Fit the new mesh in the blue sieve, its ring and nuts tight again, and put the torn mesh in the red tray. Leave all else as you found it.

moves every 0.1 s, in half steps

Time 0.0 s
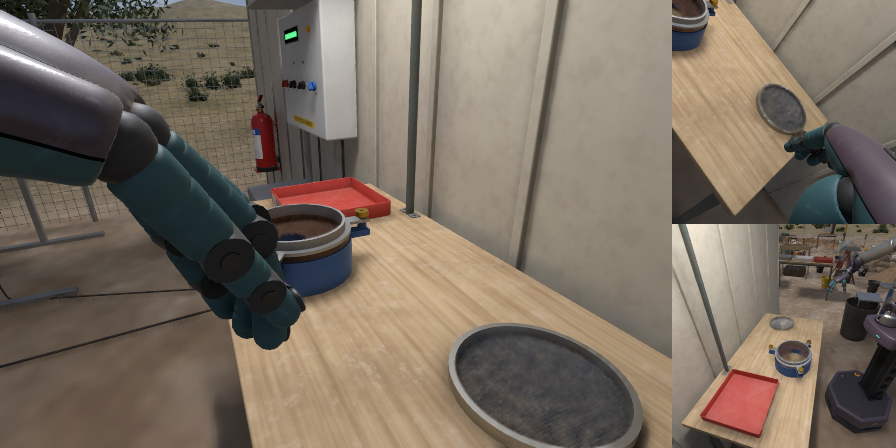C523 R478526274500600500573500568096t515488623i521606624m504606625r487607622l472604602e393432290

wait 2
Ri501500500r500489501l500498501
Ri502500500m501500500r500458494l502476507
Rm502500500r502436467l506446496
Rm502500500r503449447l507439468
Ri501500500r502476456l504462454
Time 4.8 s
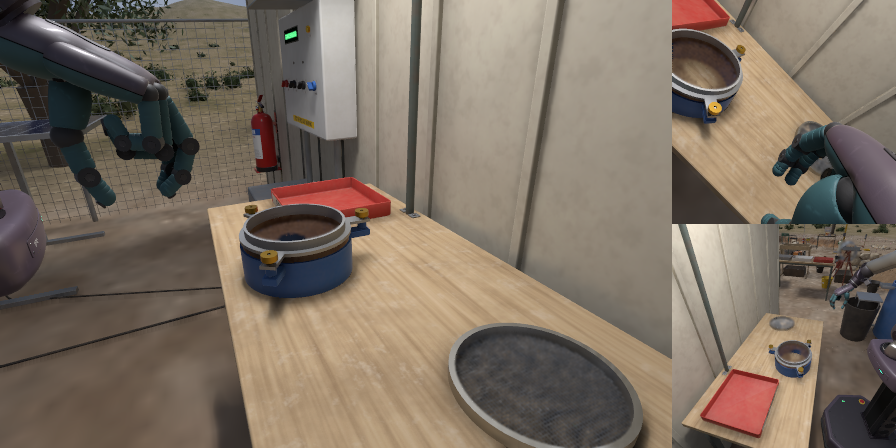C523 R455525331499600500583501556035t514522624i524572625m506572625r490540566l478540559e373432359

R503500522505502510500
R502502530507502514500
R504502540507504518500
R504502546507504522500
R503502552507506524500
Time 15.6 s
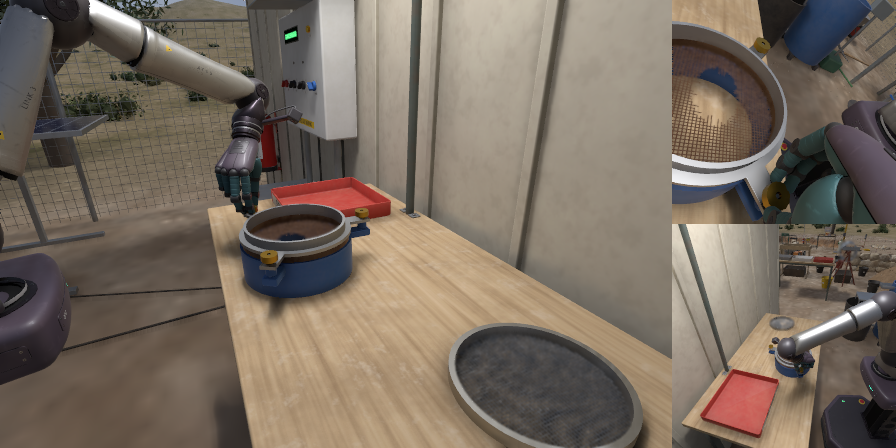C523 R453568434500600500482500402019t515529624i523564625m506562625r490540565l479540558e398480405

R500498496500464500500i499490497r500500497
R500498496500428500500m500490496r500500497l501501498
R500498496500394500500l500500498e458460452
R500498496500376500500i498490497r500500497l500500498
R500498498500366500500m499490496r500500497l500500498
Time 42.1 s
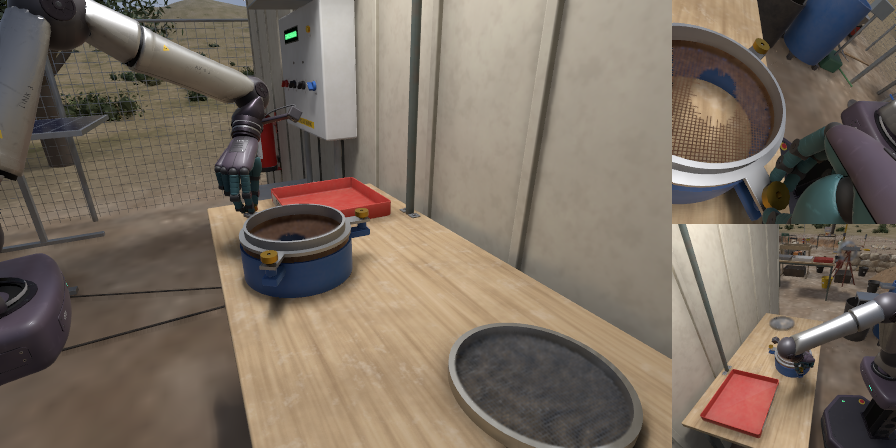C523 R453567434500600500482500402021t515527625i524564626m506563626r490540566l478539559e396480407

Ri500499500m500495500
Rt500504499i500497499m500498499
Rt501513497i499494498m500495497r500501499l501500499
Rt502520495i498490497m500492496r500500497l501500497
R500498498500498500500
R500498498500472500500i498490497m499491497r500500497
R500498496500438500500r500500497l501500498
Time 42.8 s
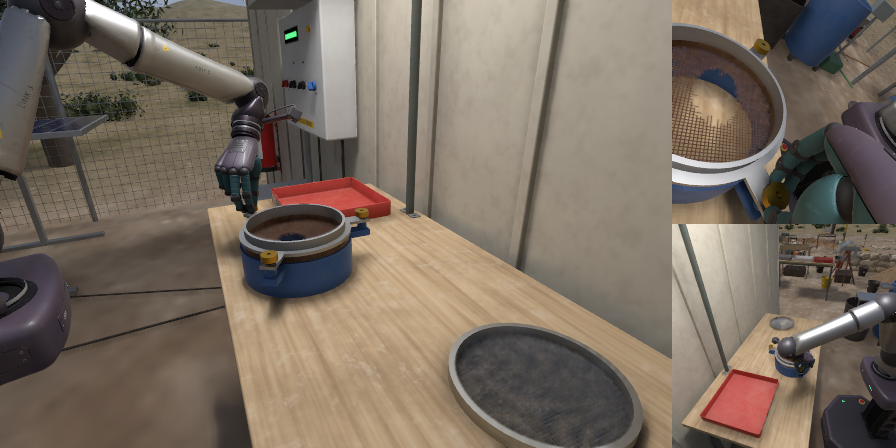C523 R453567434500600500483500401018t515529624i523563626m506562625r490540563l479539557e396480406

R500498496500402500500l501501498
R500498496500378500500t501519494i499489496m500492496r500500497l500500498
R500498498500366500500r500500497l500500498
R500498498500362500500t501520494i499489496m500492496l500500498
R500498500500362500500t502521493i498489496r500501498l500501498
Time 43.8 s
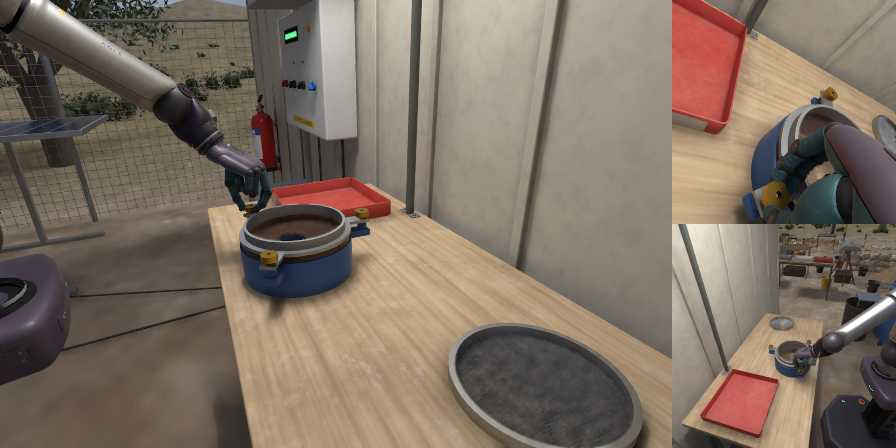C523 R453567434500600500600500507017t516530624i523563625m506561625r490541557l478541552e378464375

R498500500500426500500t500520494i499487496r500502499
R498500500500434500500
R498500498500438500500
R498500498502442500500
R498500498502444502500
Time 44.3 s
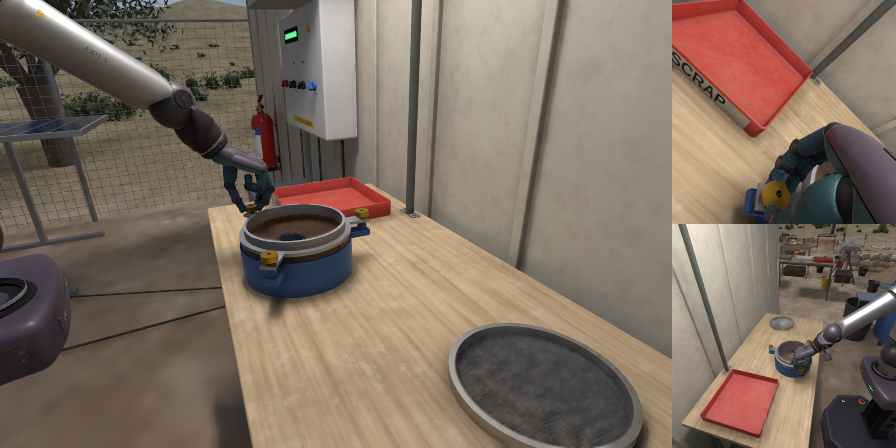C523 R453567434501600499584500554017t515530624i524563626m506562625r490543556l478541551e378464369

R498500498502446502500
R498500500502446502500
R498500500502440502500e546506470
R498500500502428502500
R498500500502416502500
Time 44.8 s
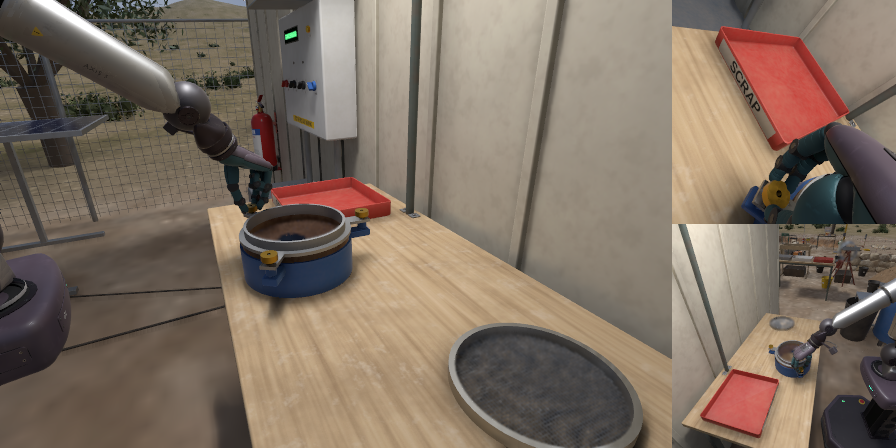C523 R453567434501600499555500584017t515530624i524563626m506562625r490543556l478541551e384464364

R498500500502404502500
R496500500502386504500
R496498500502374504500
R496498498502364504500
R496498498502362504500
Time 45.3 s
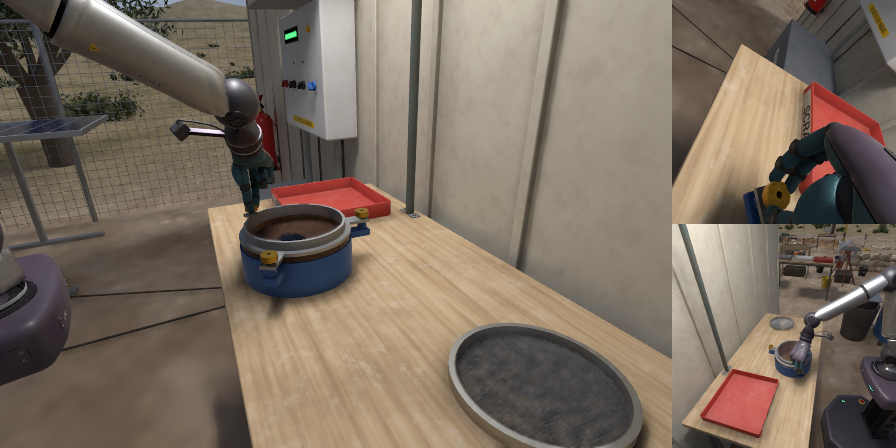C523 R453567434502600499478501598017t514530624i524563625m506562625r490543556l478541551e405471357

R498500498500360504500
R498500498500362502500
R498500498500362502500t504520493m500490496
R498500496500368502500
R498500498498376502500
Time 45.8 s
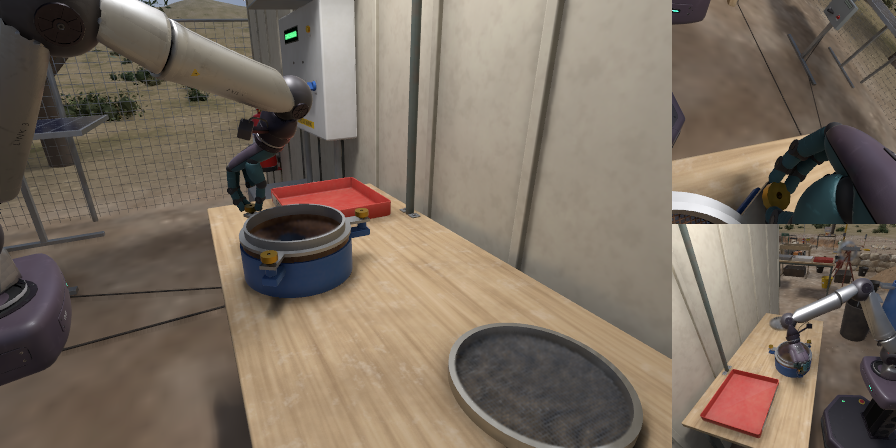C523 R453567434501600501406500535017t513529624i524562625m506562625r490543556l478541551e428486363

R500498498498400500500
R500494498498438500500
R500492496
R498494496500492500500t505521493
hold
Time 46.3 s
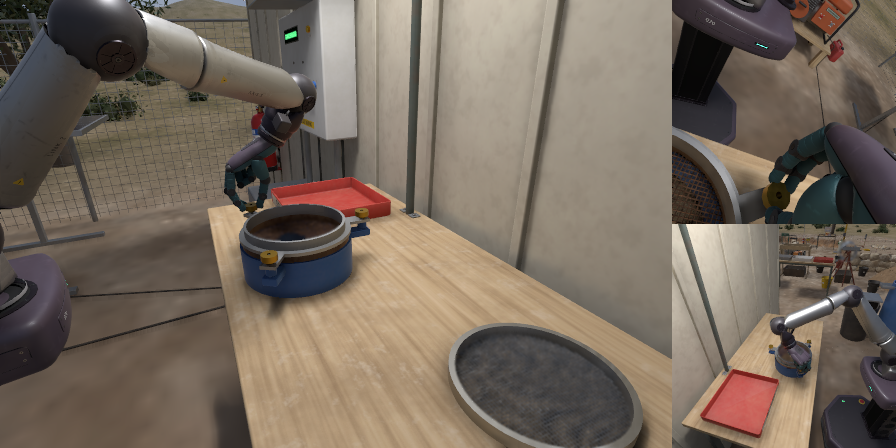C523 R453566434500600500401500490017t513529624i524562625m506561625r490543556l478541551e433492370

R498498498
hold
hold
R498482498
R498470498500504500500
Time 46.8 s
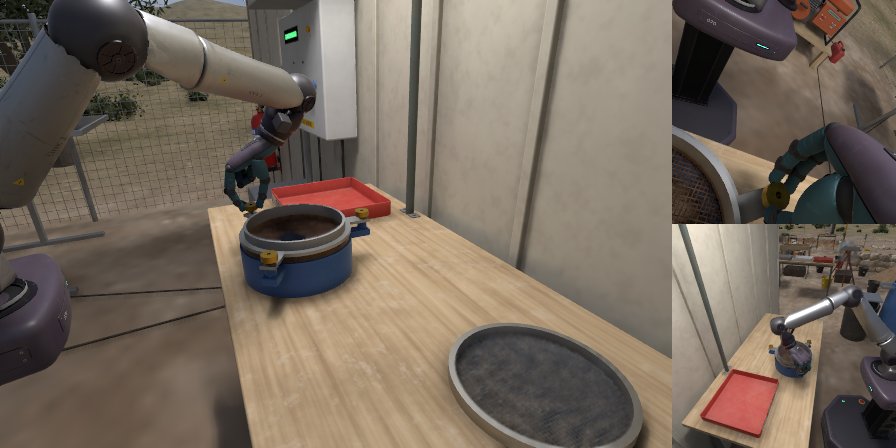C523 R453566434500600500401500489018t515529624i524562625m506561625r490543556l478541551e433491370

R498472508500512500500
R497492520500522500500m500492497
R496524546500544500500
R495552568500564500500
R494574580500578500500
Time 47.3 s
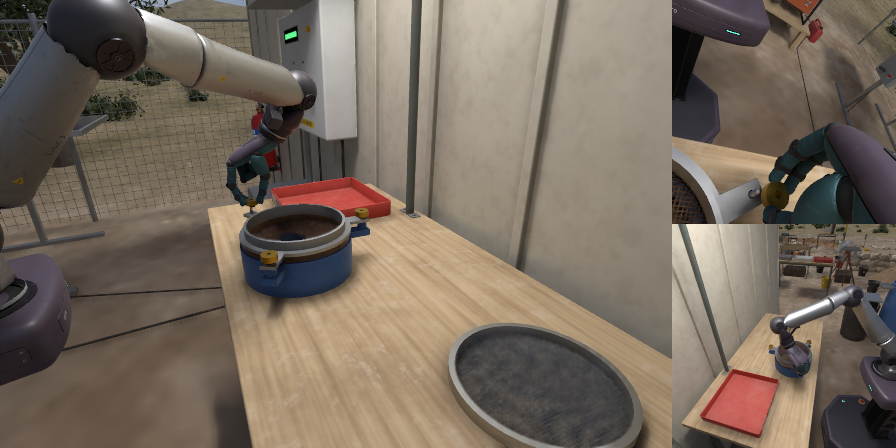C523 R453566440500600500401500510018t515529624i524562625m506561625r490543556l478541551e433491371

R494586580500578500500
R495588562502562500500
R496582542502540500500
R497574520502522500500
R498564506
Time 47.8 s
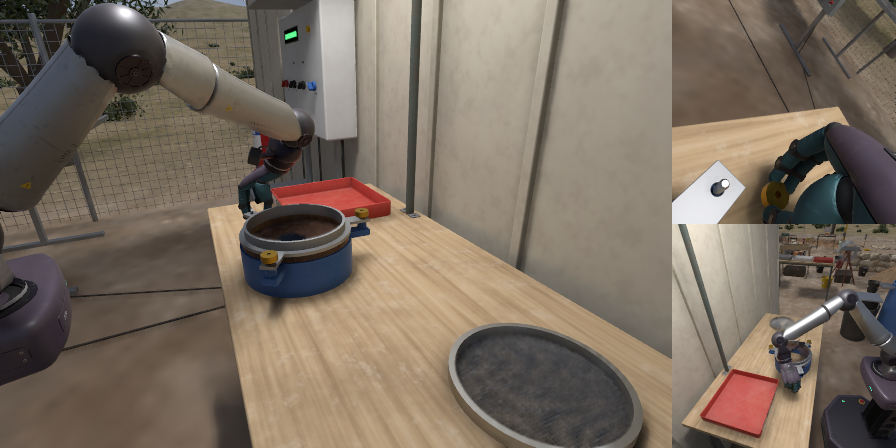C523 R452584452500600499412500548018t515529624i524562625m506561625r490543556l478541551e436496374

R498542500
hold
R500506498
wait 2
Rt501511497i498493498m500496499
R500502498500502498500t500499500i500499500m500499500
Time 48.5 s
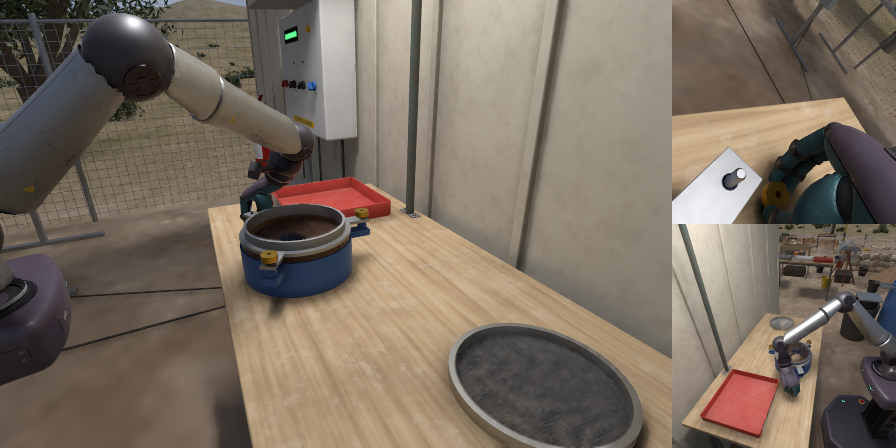C523 R452589453500600500413500550018t516529624i524562625m506561625r490543556l478541551e438498375

Rt500498500i500502500m500502500
R500498498500504500500t500496500i500504500m500504500
R500472498t500493500i500509500m500511500r500499502l500499502
R498440498t500493500i500509500m500510500r500497503l500499504
R498406498t500497500i500505500m500506500r500498506l500499503
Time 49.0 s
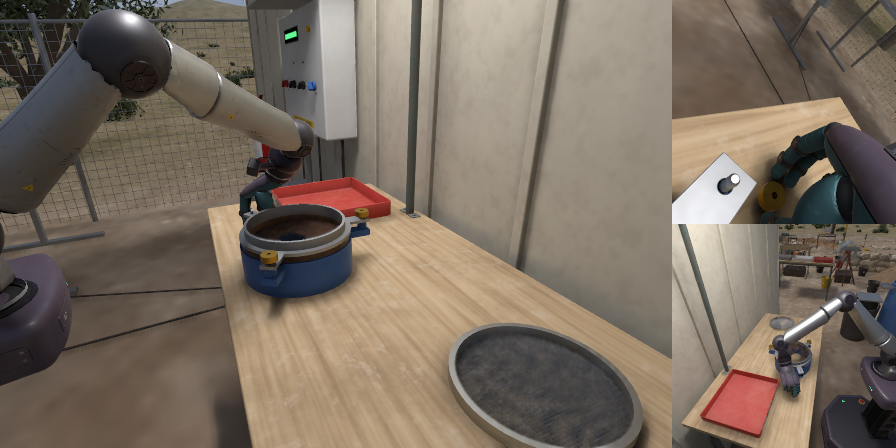C523 R452586453500600500414500551034t515522624i524571626m506570625r490542558l478541553e436496374

R498388496500504498500r500499504l501499505
R501392488500518500500i499499500
R503406478500540500500r500500502l501499504
R508428460500572500500r500500502l500500502
R513444445500600500500r500500502
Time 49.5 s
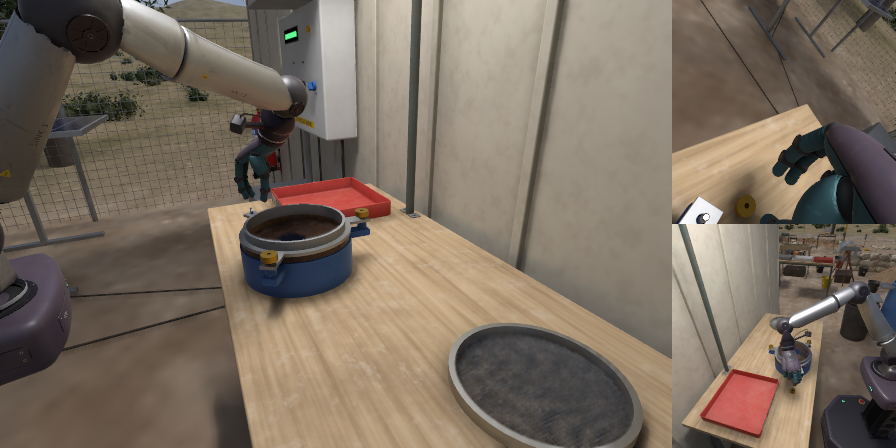C523 R453565450500600500425500567036t515521624i524572626m506572625r490540563l479539559e426485367

R515460433500620500500r500500502l500500501
R518474429500630500500r500500502
R518486429500636500500r500500502
R518494429500636500500
R518498429500630500500
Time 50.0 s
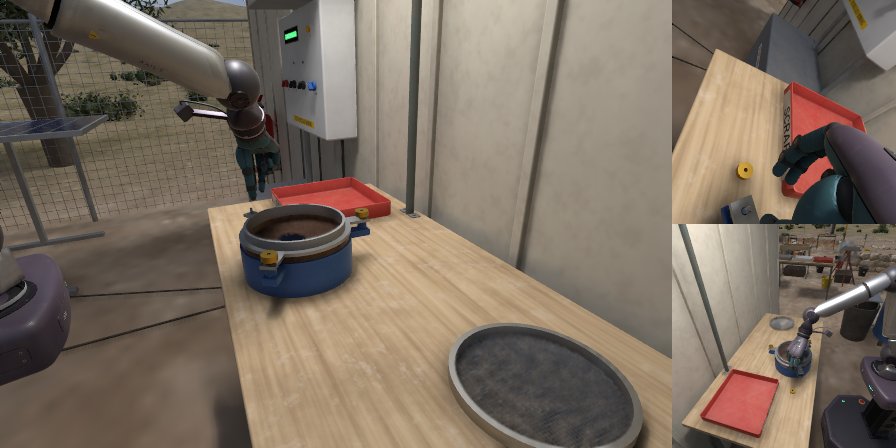C523 R456560436500600499507501600035t515521624i523572626m506572625r490540566l479539560e397468359

R515498431500624498500
R513496441500610498500
R510496450500594498500
R510496458500580498500
R510496462500572498500
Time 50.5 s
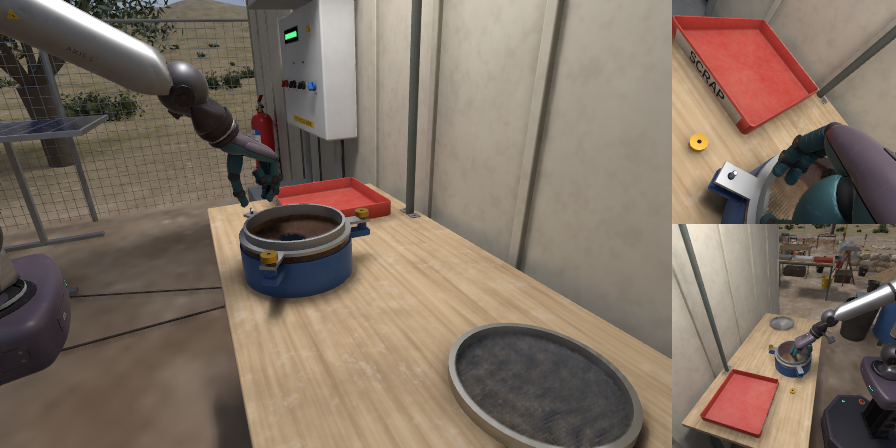C523 R459560424500600500575500566035t515521624i523572626m506572625r490540566l479539560e377463363

R510496462500570498500
R510496464500570500500
R510496462500572500500
R510496460500574500500
R512496453500586498500
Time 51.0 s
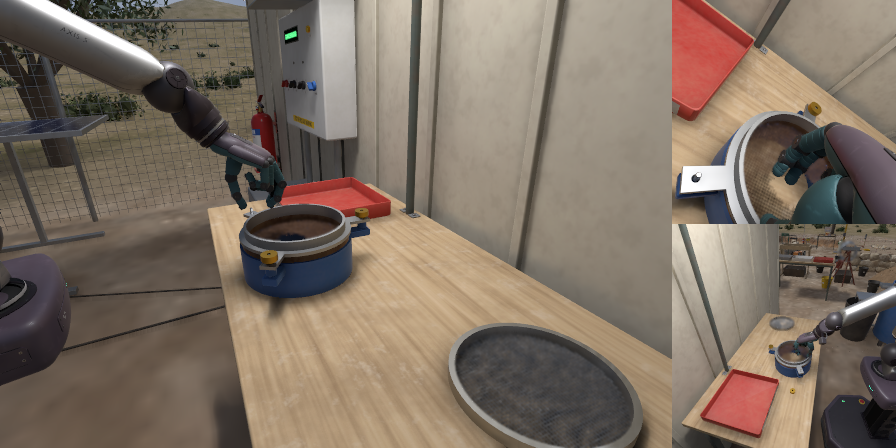C523 R461559416499600500598501522035t515521624i523572626m506572625r490540566l479539560e372463363

R515496447500602498500e519500521
R519496439500618498500
R519496433498628498500
R520496427498636498500
R518496427498638500500
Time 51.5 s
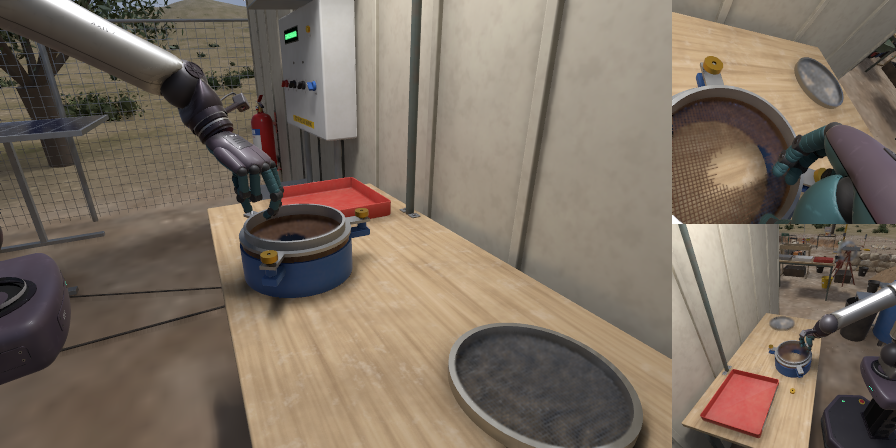C523 R465559404500600500583500444035t515521624i523572626m506572625r490540566l479539560e379464369

R518498427500638500500
R518498427500638502500
R516498427500638502500
R516498427500638502500
R515500431500634502500
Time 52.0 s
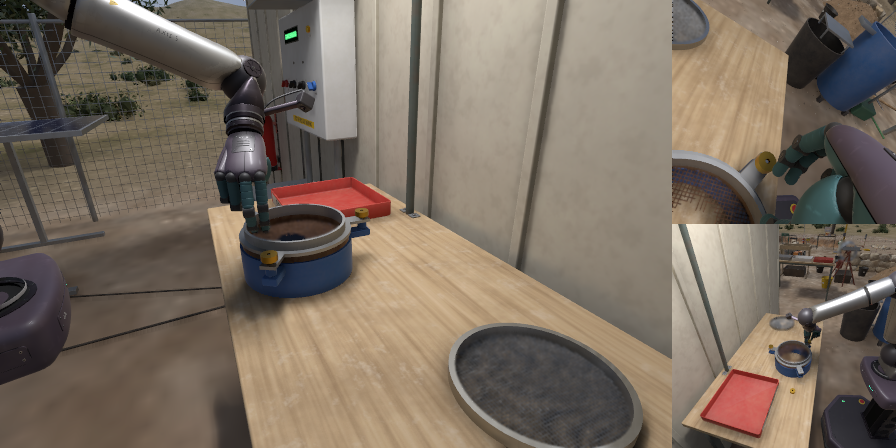C523 R468558389501600500499500400035t515521624i523572626m506572625r490540566l479539560e395469379

R515504433500628500500e583538514
R513510445500604500500
R508520458500574500500
R505520476500542500500
hold
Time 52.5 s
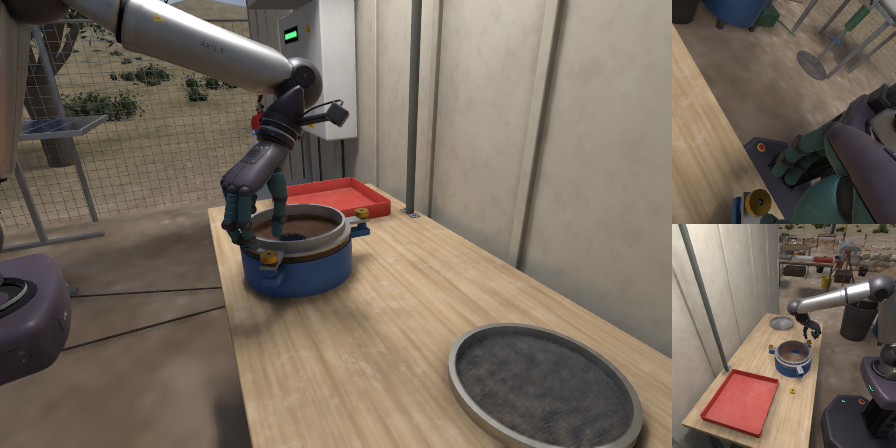C523 R471561379500600500435500424035t515521624i523572626m506572625r490540566l479539560e409475381

hold
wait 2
R498500500
hold
R496500502
hold
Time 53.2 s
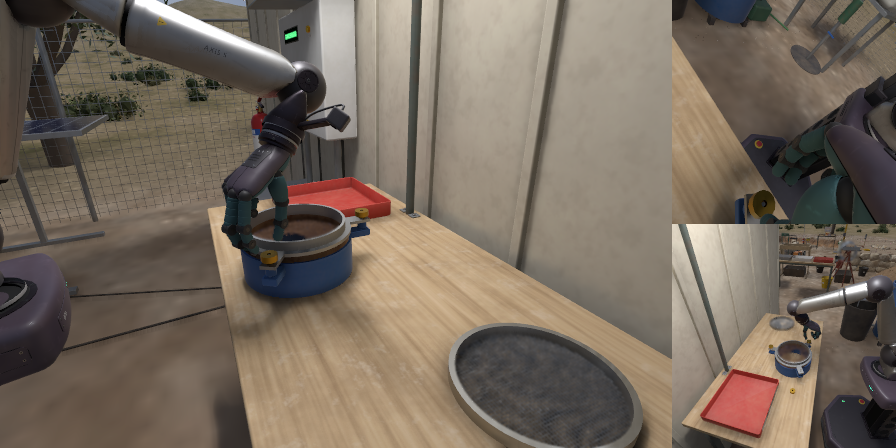C523 R471562379500600500433500426035t515521624i523572626m506572625r490540566l479539560e409475381

hold
R498500500
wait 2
R504512500502498502500
R506526500
R508534500
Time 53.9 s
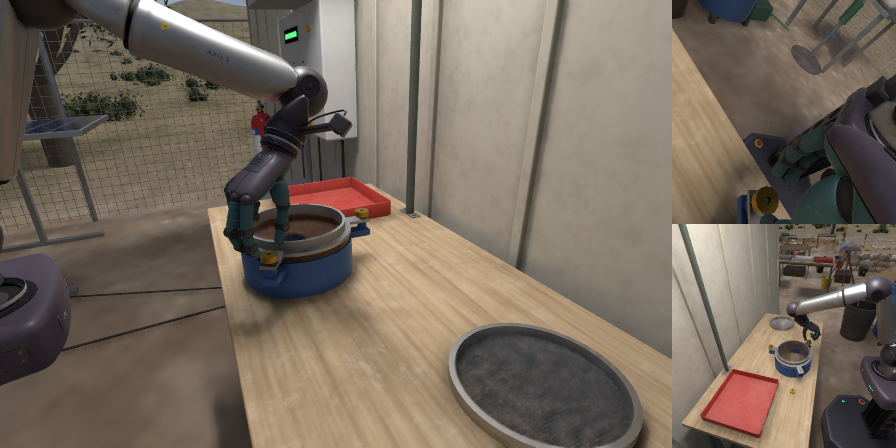C523 R472564379500600500434500425035t515521624i523572626m506572625r490540566l479539560e410476381

R504532500
R500520500
hold
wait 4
R500498498
R500498496
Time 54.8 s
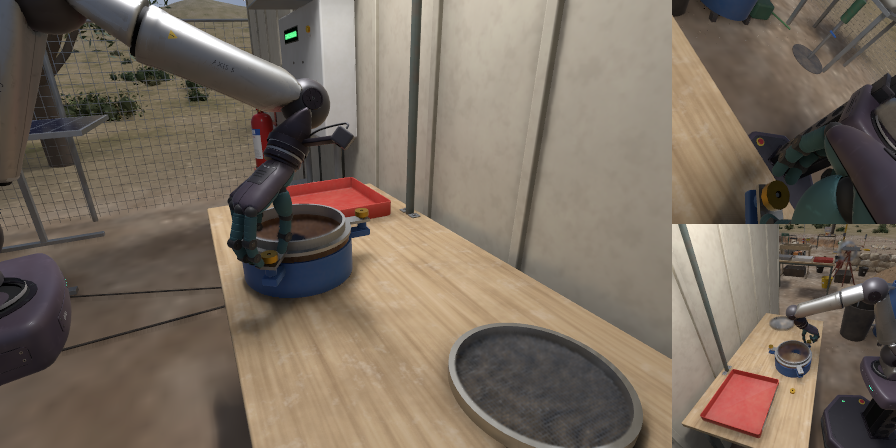C523 R472568379500600500434500425035t515521624i523572626m506572625r490540566l479539560e412477382

hold
hold
hold
hold
Rt500505500i500494500m500495500
hold
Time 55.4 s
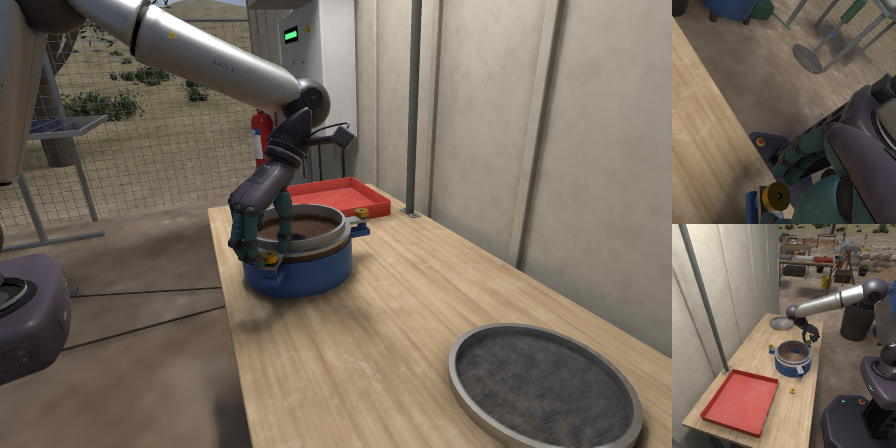C523 R472567379500600500434500425031t515524624i523569626m506570625r490540566l479539560e412477382

Ri500494500m500495500
Rt500504500i500494500m500495500
Ri500494500m500495500
Rt499504500i500494500m500495500
Rt500502499i500497499m500499499
Rt500509498i499495498m500496498r500500498l500500498
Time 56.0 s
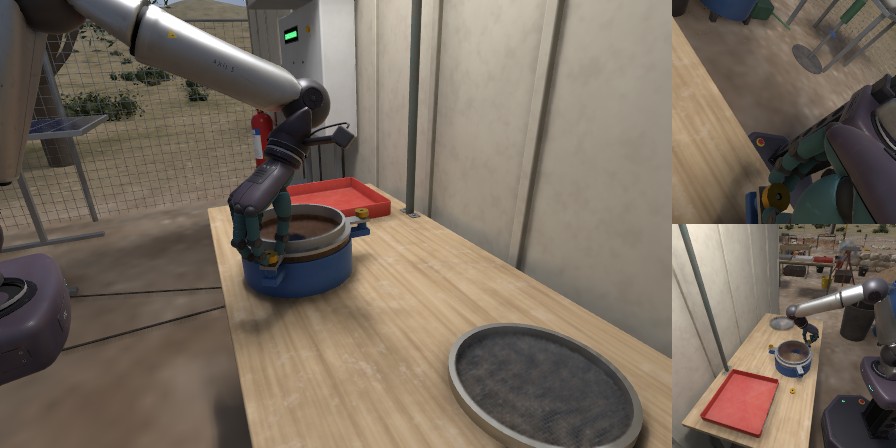C523 R472567379500600500434500425021t515527624i524562626m506564626r490540566l479539560e412477382

Rt501516495i499492496m500493496r500500497l501500497
Rt502519494i498490496m500491496
R498498500500480500500t502519494i498489496m499490496r500500497l501501497
R498498500500446500500i498489497r500500497
R498498500500410500500t502519494l500500498
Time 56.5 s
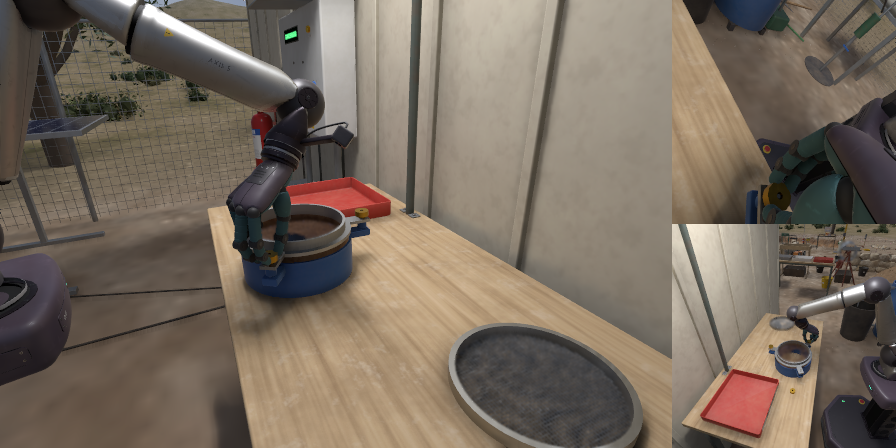C523 R472568379499600500447500415018t517529624i524561625m506563625r490540561l479540555e411476382

R498498500500384498500r500500497l500500498
R498498500500370500500l500500498
R498498500500364500500t500520493r500501497l500501498
R498498500500362500500i498489496l500501498
R498498500500362500500
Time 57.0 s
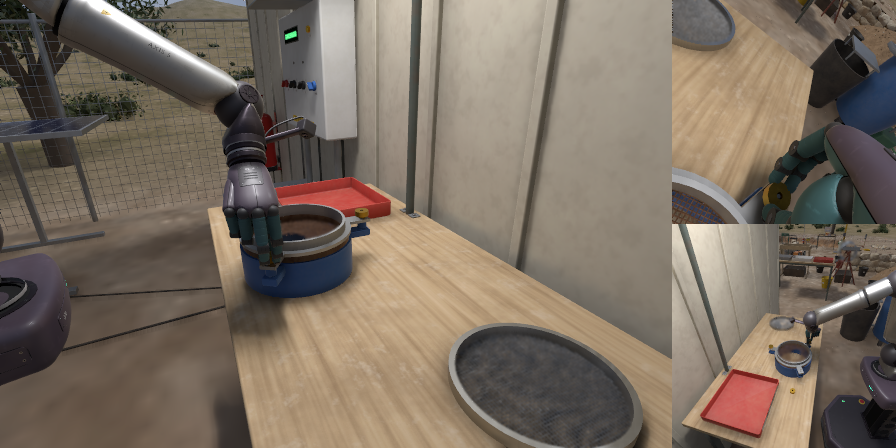C523 R472568379499600500535501406017t517530624i524561626m505562625r490541558l479541552e394468376

R498498500500362498500t499519494r499501498l500501498
R498498500500362498500
R496498500500374498500
R496498498500398498500r500502499
R496500498500420498500
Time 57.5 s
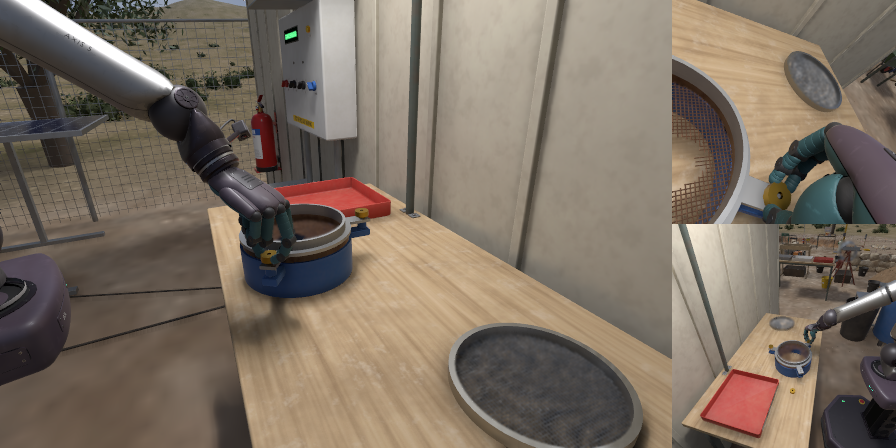C523 R472567379500600500595500468017t516530624i524561625m505563625r490543556l478542551e378463366

R496500498500434500500
R496500498500440500500
R498500498500444500500e495500480
R498500498502446500500
R498500498502448500500
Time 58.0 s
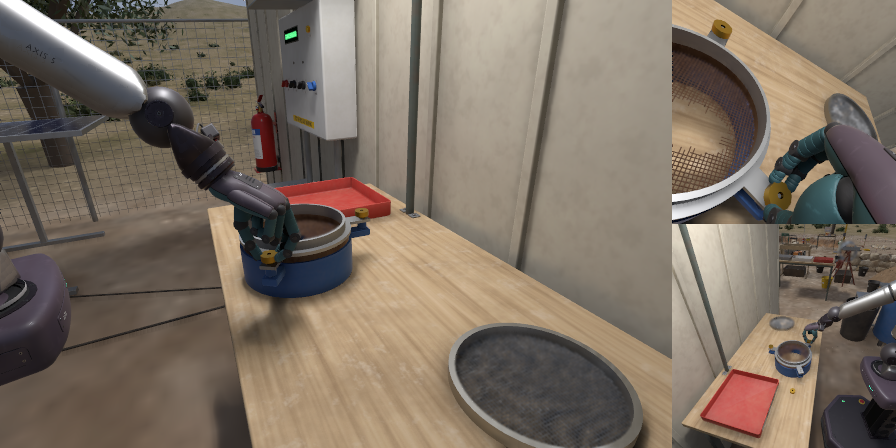C523 R472567379500600499600501508017t516530624i524561625m505563625r490543556l478542551e375463362

R498500498502446500500
R498500498502448498500e513502471
R498500498502444500500
R498498498502434500500
R498498498502422500500
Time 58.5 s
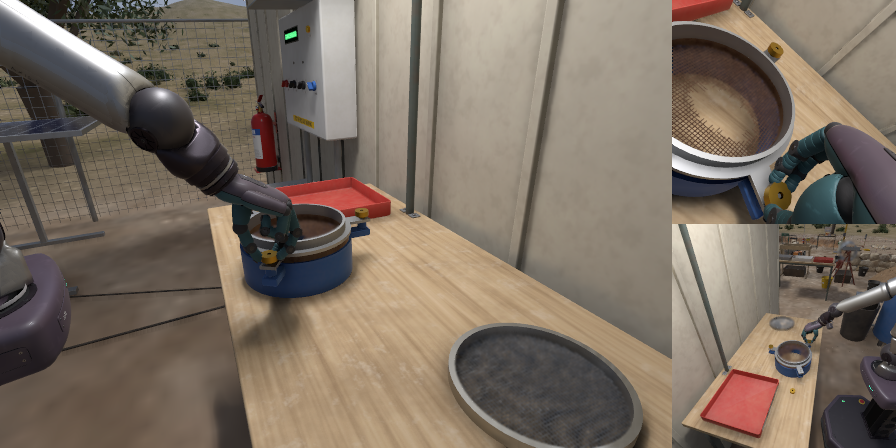C523 R472567379500600499588501548017t516530624i524561625m505563625r490543556l478542551e378464357

R498498498502410500500
R498498498502394500500
R500498500502378500500
R500498498502368500500
R500498498502364502500
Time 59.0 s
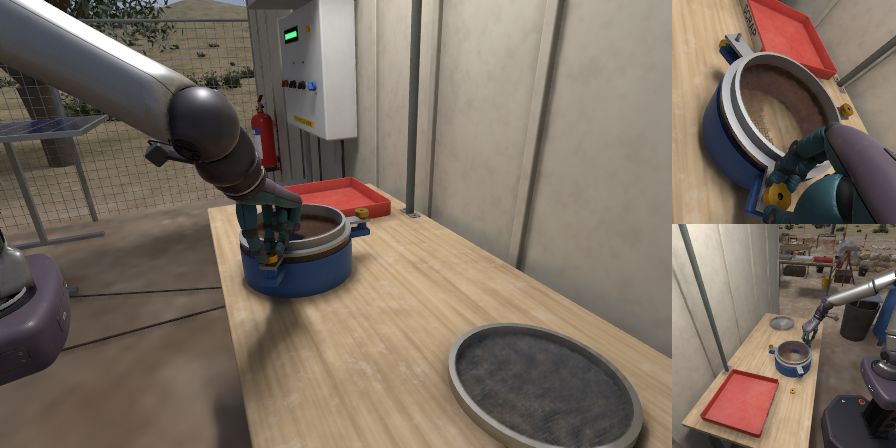C523 R472567379501600499526501597017t516529624i524561625m505563625r490543556l478542551e392468342

R498498498502362502500
R500500498502362502500
R500500498500362502500
R500500500500366500500
R500500500498374500500
